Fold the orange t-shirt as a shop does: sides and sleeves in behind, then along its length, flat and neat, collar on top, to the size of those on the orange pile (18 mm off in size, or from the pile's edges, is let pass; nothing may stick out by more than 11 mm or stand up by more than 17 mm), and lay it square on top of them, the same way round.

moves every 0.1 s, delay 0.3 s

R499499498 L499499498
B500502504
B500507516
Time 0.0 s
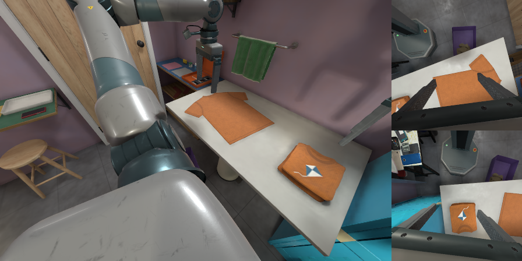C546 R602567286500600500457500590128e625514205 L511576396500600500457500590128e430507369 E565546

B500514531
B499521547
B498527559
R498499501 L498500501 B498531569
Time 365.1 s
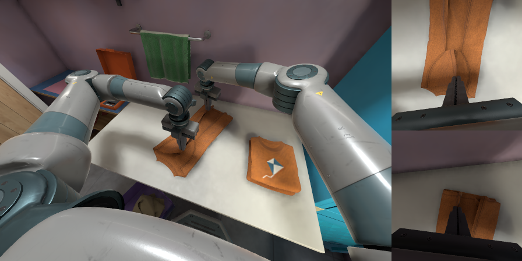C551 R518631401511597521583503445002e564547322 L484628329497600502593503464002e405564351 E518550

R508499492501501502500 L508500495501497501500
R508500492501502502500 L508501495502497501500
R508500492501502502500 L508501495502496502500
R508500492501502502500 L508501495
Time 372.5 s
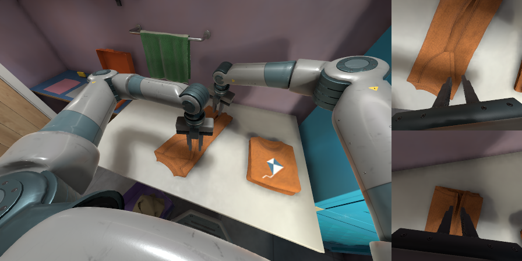C551 R530629390504597523583509446023e587541318 L498625328500600500600500495030e419565355 E518550

R512492495496481498504 L484486534497481498500
R514492495496481498500 L485489535497480498500
R515492495496480498500 L487492535498481498503
R516493495495479498500 L489495535498481498500
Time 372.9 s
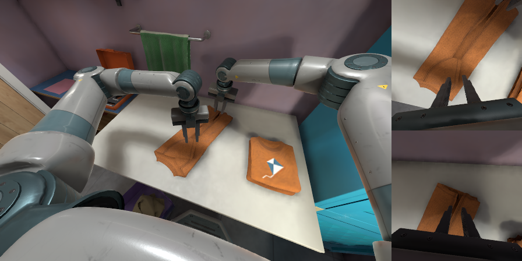C551 R533626390503598521592505462028e589540317 L494620336502600498599498513034e411562353 E518550

R516494495495478498505 L492497534498482498500e486497494
R516496495495478498500 L494498534498483499500
R515497495495477499500 L497498534498484500503
R515498496495476499500 L499499534498485500500
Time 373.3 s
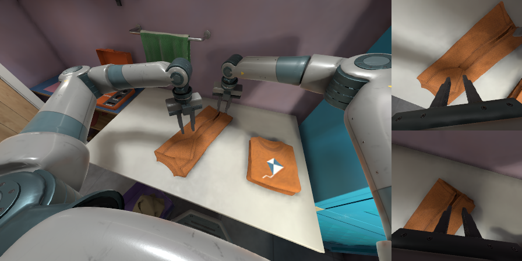C551 R537624388502599517598501483032e593539316 L490617347505600496594496533037e402561350 E518550

R515498497495475499504 L500499533498486500500
R514499498496475498500 L501499532498487500500
R514499499496474498500 L502498530498487500503
R513499499496474499500 L503498528499488500500
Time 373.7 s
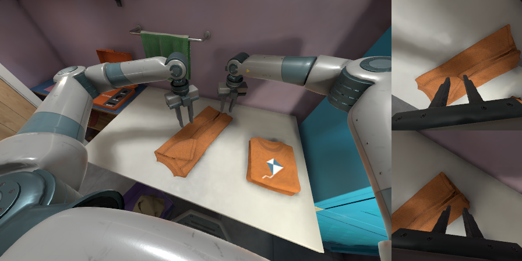C551 R542624387500599511600499508037e596541315 L488617358507600494587497550040e400560350 E518550

R513500499496474499503 L504498525499490500500
R512500499496475499500 L504499522499491500500
R511501499496477499500 L504499519499493500500
R508500499497484500500 L503499513
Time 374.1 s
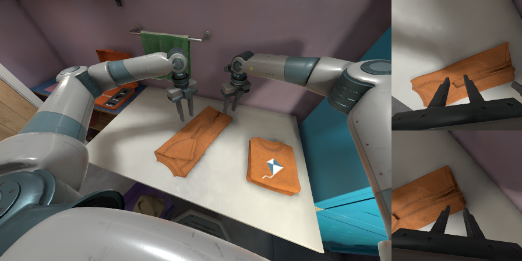C551 R546624387499600506594498535041e596542315 L488617368508599492578499562043e402560350 E518550

L502499507500497500500
hold
hold
hold
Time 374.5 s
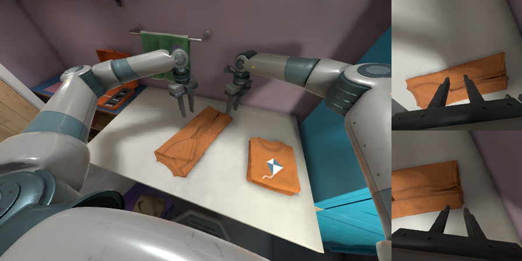C551 R549624387499600502582500557044e596544315 L489617375509599491573500568043e404561351 E518550

hold
R501500500500498500500 L503501501501500500500
R501501500500497501500 L505503504502499500500
R501502500500496501500 L508506507502498500500
R502503501500495502500 L510508509503497500500
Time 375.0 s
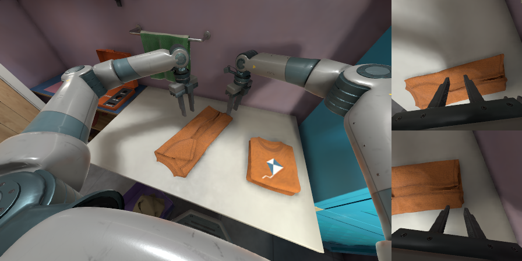C551 R550624387499600501580500560044e596544315 L490617376509599491572499569043e405561351 E518550

R502504501500495502500 L512509511503497499500
R503504502499494503500 L513510512504497499500
R502505502499494503500 L514511514504497499500
R502505502499493503500 L516511515504497499500
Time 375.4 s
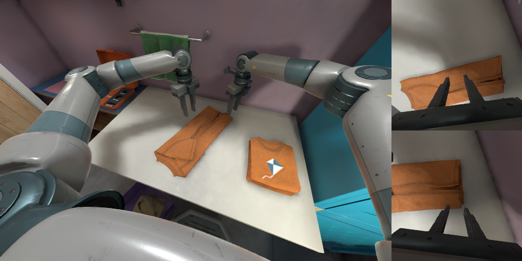C551 R550625388497600501578502563044e596545315 L492619378509599494571498571043e406561352 E518550

R502506502499493503500 L517512517503497499500e516503505
R503506501499493503500 L518511518503497499500e517504505
R502507501499493502500 L519511520503497499500
R502508501499494502500 L520511521503497499503
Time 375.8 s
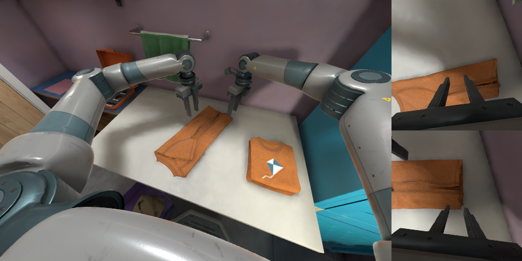C551 R551627389494600499573505568044e596547315 L496623383510599498568494573043e410563353 E518550

R502508501499495502500 L520510522502497499500
R502508501499496502500 L521509522501497500500
R502508501499496501500 L521507524
R502508500499497501503 L522506524500497500500
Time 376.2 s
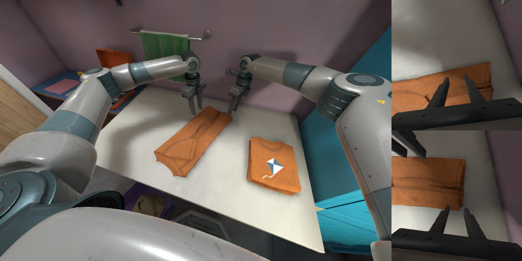C551 R551629390492600497568507573044e595549316 L502626389511599501566492575046e415564355 E518550

R501508500499497501500 L522505525500498500500
R501508500 L522505525500498500500
R501508500500498501500 L521505524500498501500
R501508500500498501500 L520505523499498501500
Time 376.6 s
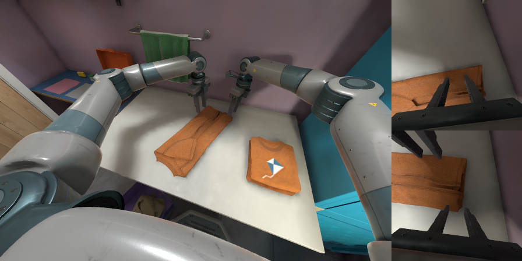C551 R551632390490599496564510576047e593552316 L508629397511599501564492577046e424565356 E518550

R501507499 L518505520499499502500
R501507499499498500500 L517506518499499502500
R500506499 L515508516498500503500
R500506499 L513510514496500504500
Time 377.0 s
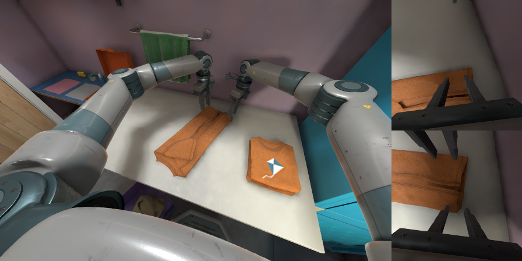C551 R552634391489599495563511577047e592554316 L515631405511599499562494578046e435566358 E518550

R500506499 L511512512494500505500
R501505499 L510513510493500506500
R501504499499500500500 L508512508493500506500
R501503499 L506510505494500506500
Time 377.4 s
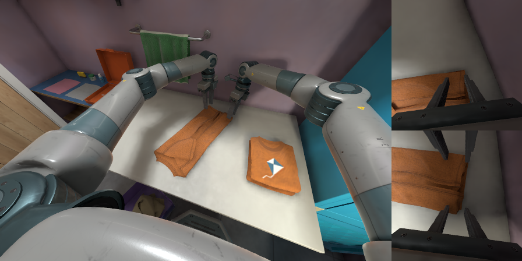C551 R552637391490599494561511578047e591556317 L519634411507600496562499578046e447566358 E518550

R500502498 L503506502496500504500
hold
hold
L499499498
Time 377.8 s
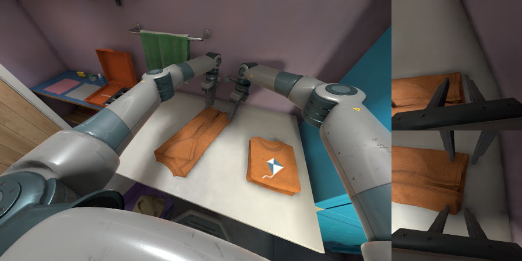C551 R552639391490599493561512578047e590557317 L522638414501599487562509578046e465565356 E518550

hold
hold
L500500497
R500500499
R500501498 L500501497
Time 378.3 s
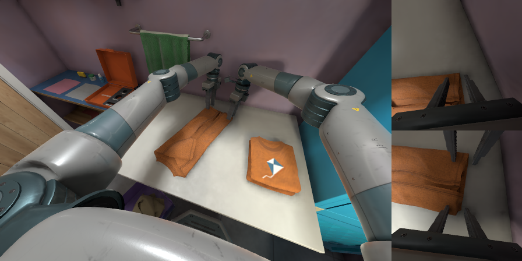C551 R552639391490599493561512578047e589557317 L522639414500599487562511578046e471565354 E518550

R499502498 L499502497
R499502498 L499502497
L499502497
L499502497
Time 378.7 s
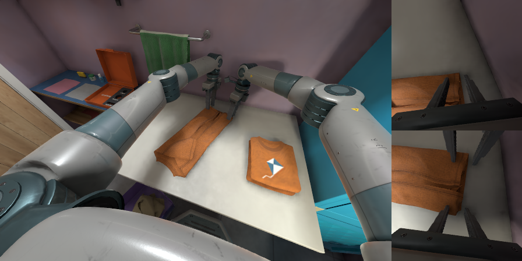C551 R552639391490599493561512578047e589558317 L522639414500599487562510578046e471565354 E518550

R500500498 L499503497
R500500498500500500495 L499503497500500500495
R499501497 L498502496
R498500496500500500494 L498502495500500500495
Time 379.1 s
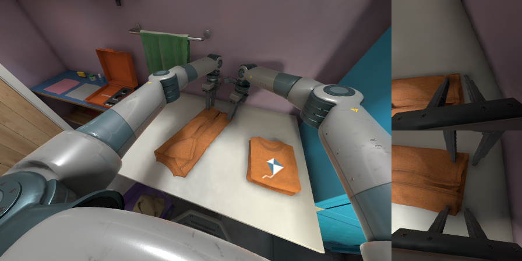C551 R551640391490599493561512578047e589558317 L522640414500599487562510578046e471566354 E518550

R497500496 L497502494
R497500495500500500495 L496501493500500500494
R498500495
R498501495501500500493 L496501493499500500493
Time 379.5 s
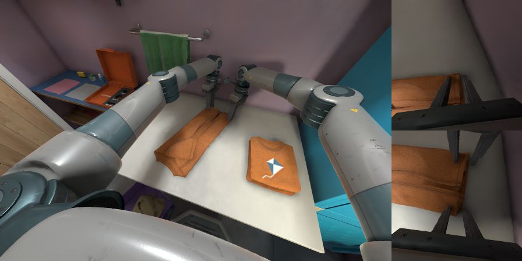C551 R551640391490599493561512578036e589558317 L522641414500599487562510578037e470566355 E518550

R498501495 L496501493
R498500496500500500496 L496500494499500501495
R497500495 L496500494
R497500495500500500494 L496500494500500501495
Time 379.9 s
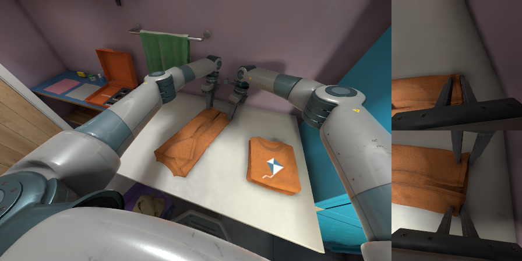C551 R550641389490599493561512578024e590558317 L521641412500599487562510578024e466567355 E518550

R497500495 L496500494
R498500495500500500496 L496500495500500500495
R497500495 L497500495
R497500496500500500497 L497500495500500500497
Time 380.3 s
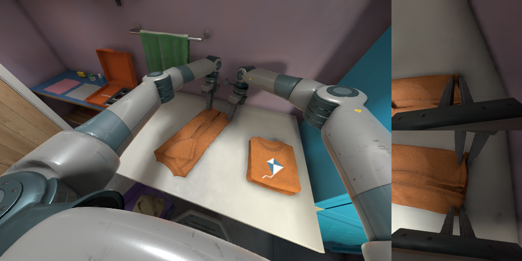C551 R549641388490599493561512578014e591558317 L520641411500599487562511578015e465567356 E518550

R497500496 L496500495
R497500496500500500495
L497500496
hold
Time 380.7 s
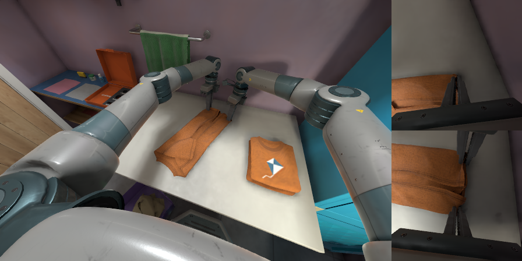C551 R549641387490599493561512578005e592558316 L520641410500599487562511578006e462568356 E518550

hold
R499501498 L499501498
hold
hold
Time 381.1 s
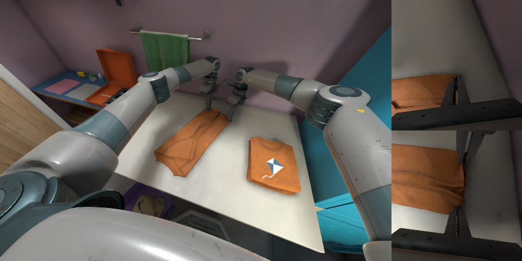C551 R548641387490599493561512578003e592558316 L519641409500599487562511578006e460568356 E518550

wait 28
R500502498
hold
R500501498
hold
hold
hold
hold
hold
hold
hold
hold
hold
hold
hold
hold
hold
hold
hold
hold
hold
hold
R499497497503500497500 L498497498502500498500
R497493496506500495500 L496492496505500496500
R495487494508500493500 L495487494507500494500
R494483492509500492500 L494482492508499493500
R494480491509500493500 L493479491508500493500
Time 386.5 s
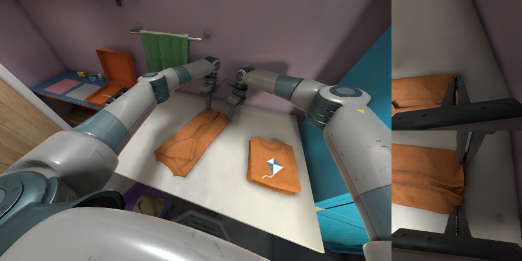C551 R548641387490599493561512578003e593558316 L519641409500599487562510578006e460568357 E518550

R494479490508500494500 L493478490507500493500
R493478490506500495500 L493478490506500494500
R493476489505500496500 L492477489505500496500
R491475488503500497500 L492475488504500497500
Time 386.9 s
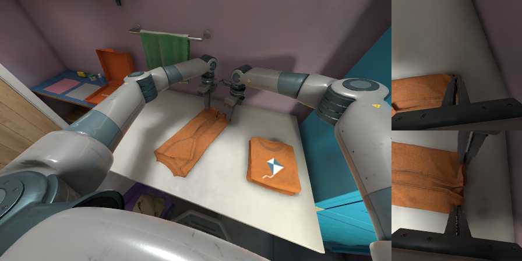C551 R546637385498600502562499579003e596552315 L517637407506600495562500579006e446568358 E518550

R491473487503500497500 L490473487503500497500
R490472485502500498500 L489472485
R489471484502500498500 L488471484502500498500
R487471483502500499500 L487470483e478486498
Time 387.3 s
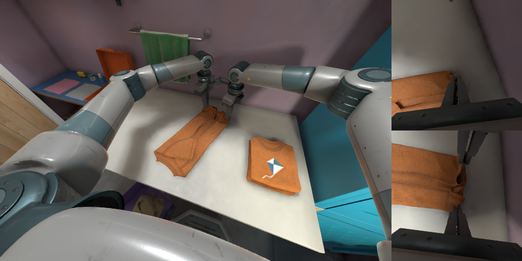C551 R544630382503600509562491578003e599545314 L515630405512599502562491578006e435567357 E518550

R486470482 L487469482501500499500
R485470480501500499500 L485469480501500499500
R485469479 L484469479
R483470477 L483470477
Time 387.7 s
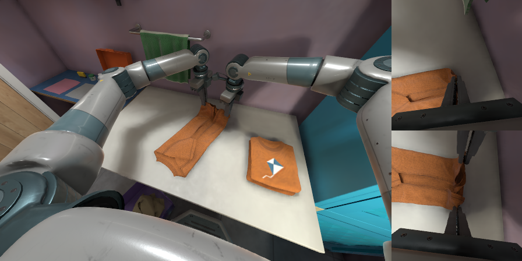C551 R541621378505599511561488578003e599539313 L511621400514599504561488578006e427564357 E518550

R482471475501500499500 L482471476
R480474473 L480474473500500500500
R479476471 L479475471
R477478469 L477477469501500499500
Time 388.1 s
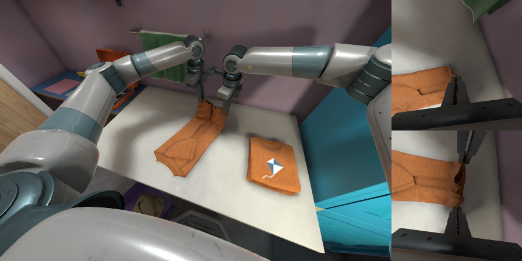C551 R536612372506599512561487578003e599532312 L506612394515599505561486578006e420559356 E518550

R477479469501500499500e490481499 L477479469
R483485477e492485499 L482485477
R491491486 L490491486
hold
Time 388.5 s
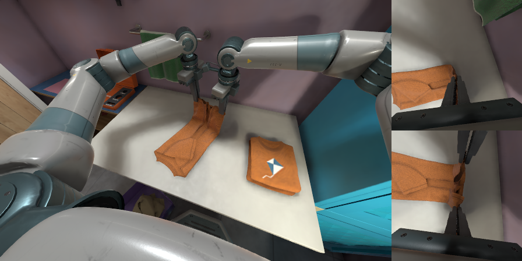C551 R529604363507599513561486578003e597526311 L500604386516599506561485578006e411556354 E518550

R501499498
hold
hold
hold
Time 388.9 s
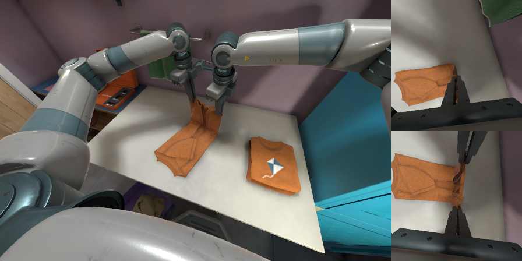C550 R525601358507599514561484578003e596522311 L496601381517598507561485578006e406555352 E518550

hold
hold
R493494488 L493495488
R484490478501499501500 L484490478
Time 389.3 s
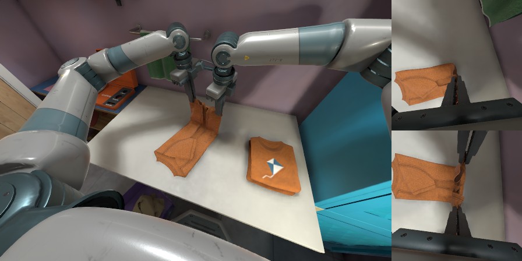C551 R525601358507599514561485578003e596522311 L496601380516598506561485578006e406555352 E518550

R476489468 L476489468
R473492464501500500500 L473492465501501500500e470495487
R473497463 L473497463
R473501463500500499500 L473501464501500500500
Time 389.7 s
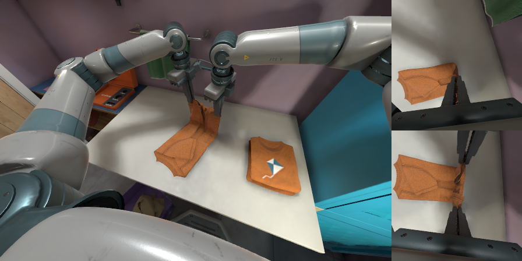C551 R522599354507599514561485578003e595521311 L493599377516598506561485578006e404555351 E518550

R474503463 L473503464
R473504463501500499500 L473504464
R474505465 L473505465500500500500
R475506466 L474506466
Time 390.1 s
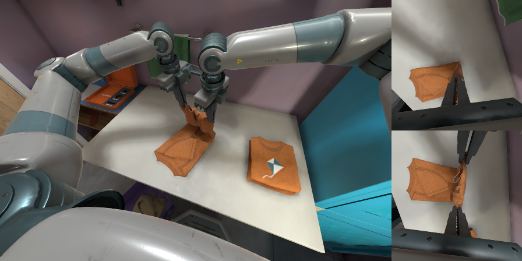C550 R515598345507599515561484577003e591518312 L485598368517598507561484577006e394553347 E518550

R477508468 L476508468
R478511470499500501500e478501506 L478511470
R479515472 L479515472498501501500
R480519473498500502500 L480518473
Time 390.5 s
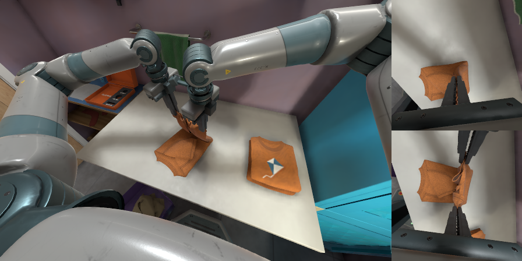C550 R505600333508598516561482577003e584516313 L476600356517598508561483577006e384554341 E518550

R482522475498500502500 L481521475497500502500
R484523477498500502500 L483523476
R486523479498500502500 L485523479497500502500
R487523480498500502500 L487523481
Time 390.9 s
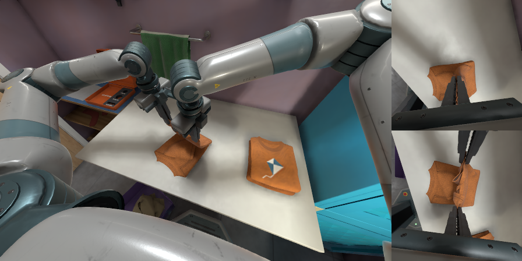C550 R499606324507599515561484578003e577517315 L469605347516598507561484577006e377556336 E518550

R488522483498500502500 L488522483498500502500
R489522484 L489521485498500502500
R491521486498499501500 L490520487
R492520488 L492520488498500501500
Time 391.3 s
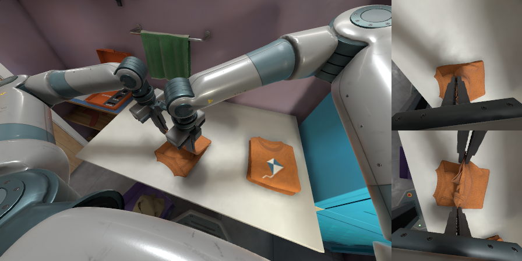C550 R494613318505599512562487578003e572522318 L464613341515599504562487578006e372559331 E518550

R493519490499500501500 L493519490499500501500
R494518491499500501500 L494518491499500501500
R495516492 L495516492499500501500
R496514493499500501500 L496514493499500501500
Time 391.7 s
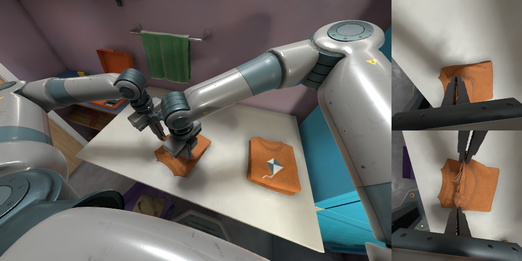C550 R491620314504599510561490578003e569527319 L461620337513599502562490578006e369561328 E518550

R497509495 L497509495
R499505497
hold
hold
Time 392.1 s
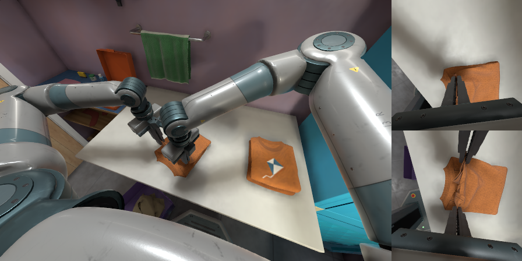C550 R489625312503600509561491578003e566531320 L459625335512599501562491578006e368564326 E518550

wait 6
R500501498 L500500498
R499502497 L499502497
R498504496 L498504495
R497505495501500499500 L497505494
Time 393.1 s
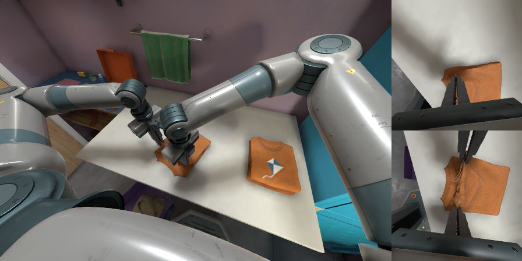C550 R489626312503600509561491578003e566533321 L459626335512599501562492578006e367564326 E518550

R496506494 L497506494501500500500
R496507493 L496507494
R496508493501500500500 L496508494
R496509494 L497509494
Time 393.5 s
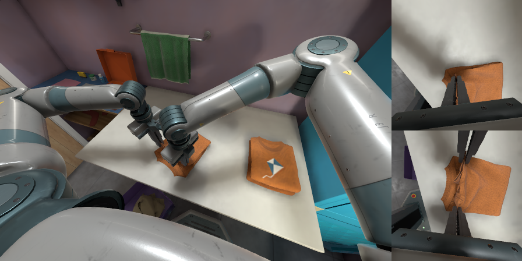C550 R488627311503600509561491578003e565533321 L458627334512599501562492578006e366565325 E518550

R497509494 L497509494
R497509495 L497509494
R498509495 L497509495
R498508496 L498508495
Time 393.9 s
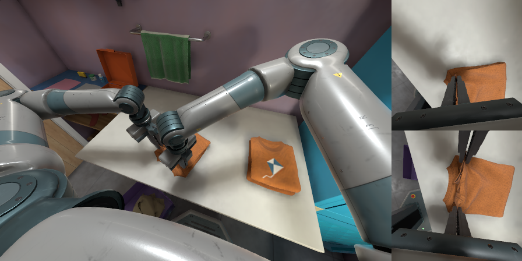C550 R487630309503599510561490578003e562535321 L457630332512599502562491578006e365565323 E518550

R499507496 L499507497
R499506497 L499505497
L500503498
hold
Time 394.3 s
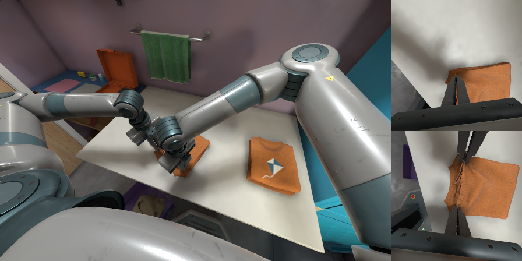C550 R486633308503599510561490578003e561537322 L456633331512599502562491578006e364566322 E518550

hold
hold
hold
hold
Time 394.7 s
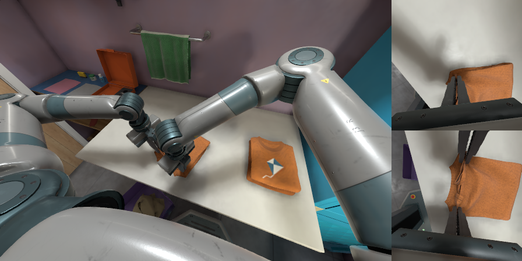C550 R485635308503599510561490578003e560538322 L456635331512599502562491578006e364567321 E518550

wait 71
R499499497498501501500 L499500497498500501500
R498500496496501503500 L498500496497500502500
R497500495495500504500 L497501495495500503500
R498501495495500504510 L497501495495500504506
R498500495496500504509e509505500 L498500495496500504500
R498499496496500503500 L498499496497500503500
R498498496497500503500 L499498496497500502500
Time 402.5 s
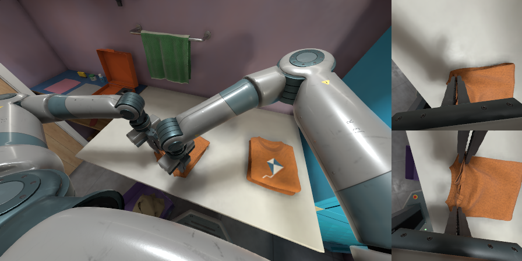C550 R485635307501600507562494578003e562540322 L455635330511599499562494578006e364567322 E518550

R498498496497500502510 L498498496497500502510
R497498494497500503500 L497498494497500503500
R496498492496500503516 L495497493496500504508
R494498490496500504500 L494497490496500504500e502496503
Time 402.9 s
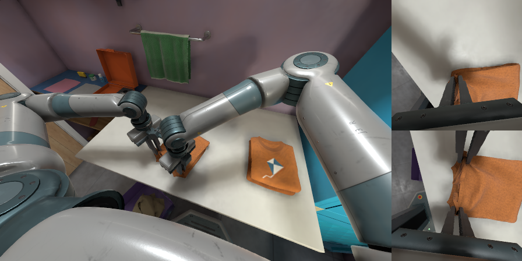C550 R484635306498600503562499578012e564541322 L454635329507600495562500578012e366567323 E518550

R493498489495500504500 L493497489495500504500
R492498488495500504500 L492498488495500504500
R492498488495500504500 L492498489495500504500
R492498489495500504500 L493498489495500504500
